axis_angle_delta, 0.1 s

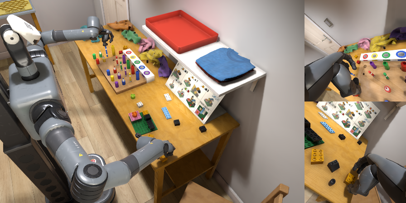R 499 -329 48, 0 1 -100, 100 8 0, 44, tips 17 16 123, 26 77 125, 6 77 124, -13 40 67. L 497 499 234, -1 0 -100, -70 -72 1, 13, tips 17 -26 107, 26 -67 109, 6 -44 75, -13 -40 67. Base. Camera 194 -824 1045, 30 62 -72, 90 -43 1

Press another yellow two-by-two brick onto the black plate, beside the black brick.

right position: 0.1 0.0 -1.0; rotation: 0.14 0.24 -0.96 0.1; thumb: 0.0 0.0 0.0; index: 0.0 0.0 0.0; middle: 0.0 -0.1 0.0; ring: 0.0 0.0 0.0
left position: 0.0 0.0 0.0; gripper: 1.3; thumb: 0.0 0.0 0.0; index: 0.0 0.0 0.0; middle: 0.0 0.0 0.0; ring: 0.0 0.0 -0.1
base: 0.0 0.0 0.0
